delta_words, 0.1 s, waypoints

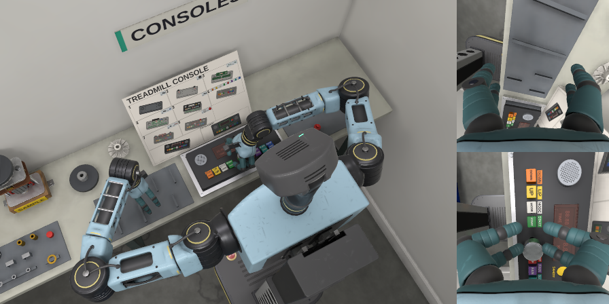R 21 1356 534, -33 93 -17, -45 0 89, 26, tips 19 -21 109, 19 21 109, -19 21 109, -19 -21 110. L -291 1312 397, 1 100 0, -68 1 73, 112, tips 18 66 131, 19 -66 131, -19 -66 131, -19 66 131. Base. Camera 1435, 0 92 38, 100 0 0

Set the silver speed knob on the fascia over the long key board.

R down 10 tipleft 1 open 1t500500500i500500500m500494497r500506497 L left 1 near 1 tipaway 0t500500500i500500500m500500500r500499500 B500500500
